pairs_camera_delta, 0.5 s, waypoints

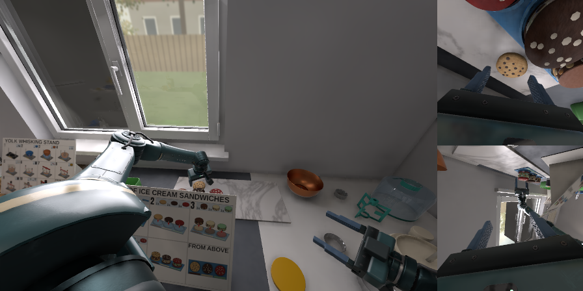R 302 234 413, -63 -24 74, -70 59 -41, 80. L -109 199 803, -14 66 74, -90 22 -37, 80. Base. Head 39 30. Camera 619, 0 -87 -50

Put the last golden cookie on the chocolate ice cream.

R: position x=+0 y=+0 z=+0 | L: position x=-1 y=+15 z=+10 | base forward=+0 left=+0 turn_left=+0.0 | head pan=-0.1 tilt=+0.0
